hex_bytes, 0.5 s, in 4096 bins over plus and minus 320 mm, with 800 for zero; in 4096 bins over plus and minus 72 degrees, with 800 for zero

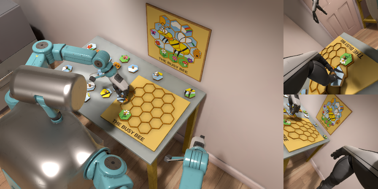R 148 912 383, 0 100 0, 40 0 92, 96, tips 15 -12 123, 21 106 124, 4 106 125. L -153 1024 758, -1 100 0, -86 -1 50, 1, tips 15 -34 124, 16 -56 126, 6 -45 63. Base. Camera 1104, -4 80 60, 100 5 0

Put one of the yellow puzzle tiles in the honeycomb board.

80080080080080080000080080080080080080080080080072D69E8388077FA5A4FFF800800800800800800800800800800800800
